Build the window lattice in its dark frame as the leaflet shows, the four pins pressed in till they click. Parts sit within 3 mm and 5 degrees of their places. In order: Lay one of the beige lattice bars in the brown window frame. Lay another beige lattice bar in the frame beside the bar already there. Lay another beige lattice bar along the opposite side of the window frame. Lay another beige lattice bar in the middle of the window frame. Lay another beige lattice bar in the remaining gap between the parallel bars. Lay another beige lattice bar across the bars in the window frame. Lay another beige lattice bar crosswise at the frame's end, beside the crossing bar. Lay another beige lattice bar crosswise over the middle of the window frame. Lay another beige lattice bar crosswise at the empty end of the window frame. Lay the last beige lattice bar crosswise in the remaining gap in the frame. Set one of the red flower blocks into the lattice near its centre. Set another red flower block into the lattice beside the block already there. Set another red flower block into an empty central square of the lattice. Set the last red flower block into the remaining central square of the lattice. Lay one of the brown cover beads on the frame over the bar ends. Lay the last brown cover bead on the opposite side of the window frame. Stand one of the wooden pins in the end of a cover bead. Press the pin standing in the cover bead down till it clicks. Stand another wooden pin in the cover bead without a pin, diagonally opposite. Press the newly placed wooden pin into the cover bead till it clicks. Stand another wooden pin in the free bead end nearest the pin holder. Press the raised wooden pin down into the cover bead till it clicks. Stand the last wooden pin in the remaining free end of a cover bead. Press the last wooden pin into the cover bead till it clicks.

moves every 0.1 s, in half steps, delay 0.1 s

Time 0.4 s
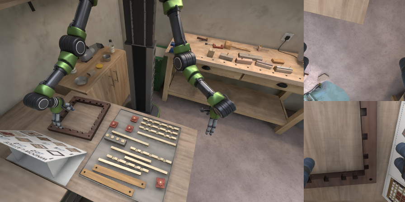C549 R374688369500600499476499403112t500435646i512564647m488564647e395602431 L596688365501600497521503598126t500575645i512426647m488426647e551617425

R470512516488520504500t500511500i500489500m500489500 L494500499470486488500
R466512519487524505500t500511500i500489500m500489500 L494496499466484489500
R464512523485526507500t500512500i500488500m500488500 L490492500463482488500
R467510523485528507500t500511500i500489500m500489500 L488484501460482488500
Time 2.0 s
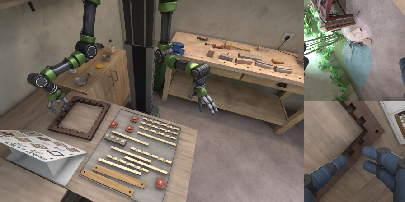C549 R354691387480594474425468442018t500483644i512518646m488518646e396626464 L586662372538561430487578561126t500575645i512426647m488426647e527635471

R488484540488524501500t500508497i500492498m500492498 L474418538464484503500
R492484535490522500500t500490504i500506503m500506503 L477428536470486503500
R494488528493516501500 L481440528476490501500
R496492521494512499500 L484454522481492502500
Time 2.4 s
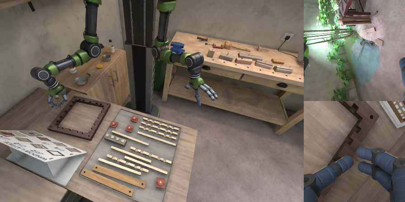C549 R352688393476593471418464456009t500488643i512513645m488513645e399630473 L581648378544546423481588543126t500575645i512426647m488426647e520635482

R498494514496508501500 L491470515488494501500
Ri500501500m500501500 L496484508
hold
hold
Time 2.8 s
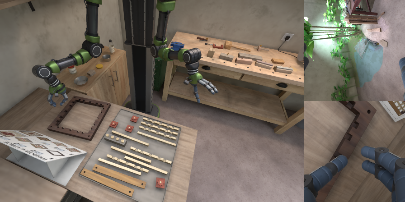C549 R351687395474592470416463461019t500481645i512518647m488518647e400631476 L580643380546542422479591536126t500575645i512426647m488426647e517635487

hold
hold
hold
R501496504 L502498506
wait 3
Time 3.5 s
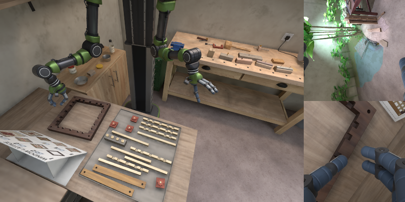C549 R351687396474592470416463460019t500481645i512518646m488518646e400631476 L580643380546542422479591536126t500575645i512426647m488426647e517635487

hold
B501501503
B502504512
B504509524
B506513536
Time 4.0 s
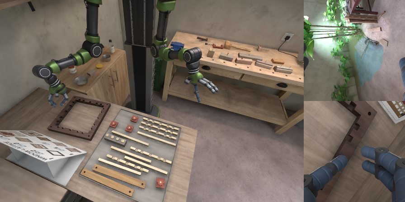C549 R353687394474592470416463459019t500481645i512518646m488518646e401631475 L582642381548541422479591536126t500575645i512426647m488426647e518635487

B509517547
B510521557
B511524564
B512526571
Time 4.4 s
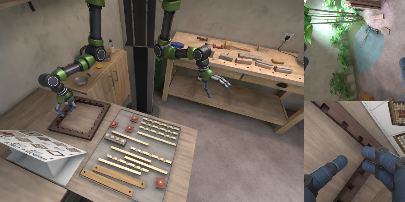C549 R375687373479592467423463449019t500481645i512518646m488518646e412631460 L604643392557542429474591532126t500575645i512426647m488426647e527635488

B513528576
B513529578
B513529578
B512529578
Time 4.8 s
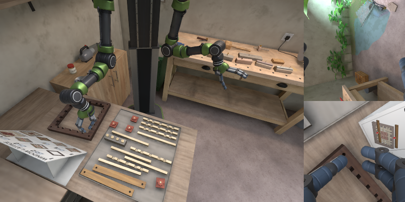C549 R418687347486592463436463433019t500481645i512518646m488518646e435631441 L637643415571542444468591526126t500575645i512426647m488426647e540635493

B512528575
B511525569
B511522562
B509519553
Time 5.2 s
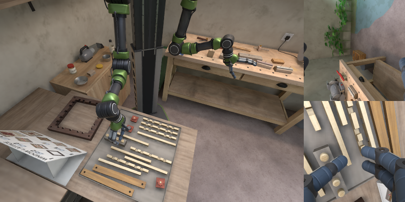C549 R465687332495592461452463420019t500481645i512518646m488518646e461631426 L664643446582542461462591518126t500575645i512426647m488426647e552635500

B508516543
B506512533
B504507521
hold
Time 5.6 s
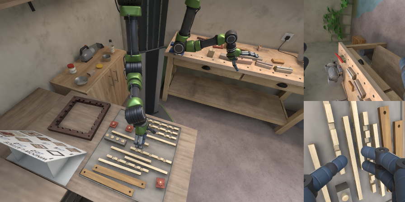C549 R495687328500592460463463415019t500481645i512518646m488518646e478631420 L677643468586542472460591513126t500575645i512426647m488426647e558635506

hold
hold
hold
hold
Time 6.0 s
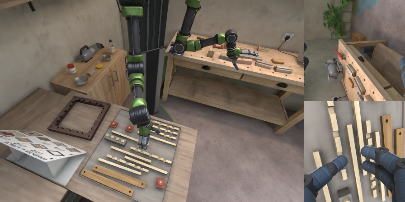C549 R498687327501592460465463414019t500481645i512518646m488518646e480631420 L677643470587542473460591512126t500575645i512426647m488426647e559635507

hold
hold
L500500503
hold
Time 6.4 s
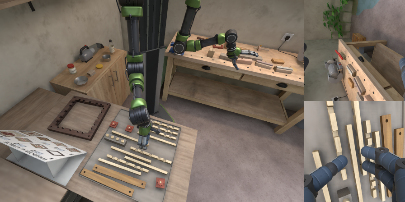C549 R498687327501592460465463414019t500481645i512518646m488518646e480631420 L677643470587542473460591512126t500575645i512426647m488426647e559635507

hold
R492498483
R487496464503500500500
R478496439506500501500
